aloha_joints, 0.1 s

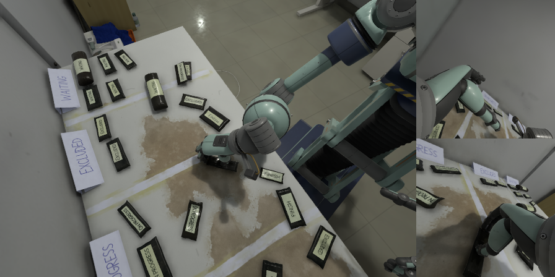R joints 29 20 -15 106 -9 -114 64, 557 -317 16, 3 3 -100, 51 -86 -1, 42, tips 15 15 124, 24 71 126, 6 72 125, -10 40 66. L joints 10 13 -28 146 -1 -60 91, 459 22 230, 48 -86 -17, -87 -44 -20, 96, tips 15 12 123, 21 -106 124, 4 -106 125, -13 -107 122. Torso joints 276. Camera 691 -189 577, -28 -31 -91, -74 67 0
[0.179, 0.232, -0.483, 2.547, -0.018, -1.042, 1.594, 1.00, 0.015, 0.012, 0.123, 0.021, -0.106, 0.124, 0.004, -0.106, 0.125, -0.013, -0.107, 0.122, 0.510, 0.346, -0.267, 1.858, -0.156, -1.989, 1.116, 0.44, 0.015, 0.015, 0.124, 0.024, 0.071, 0.126, 0.006, 0.072, 0.125, -0.010, 0.040, 0.066, 0.276]

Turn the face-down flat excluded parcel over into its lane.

[0.181, 0.231, -0.484, 2.544, -0.017, -1.043, 1.593, 1.00, 0.015, 0.012, 0.123, 0.021, -0.106, 0.124, 0.004, -0.106, 0.125, -0.013, -0.107, 0.122, 0.504, 0.347, -0.272, 1.854, -0.161, -1.980, 1.120, 0.25, 0.015, 0.019, 0.124, 0.024, 0.065, 0.126, 0.006, 0.067, 0.125, -0.010, 0.040, 0.066, 0.276]
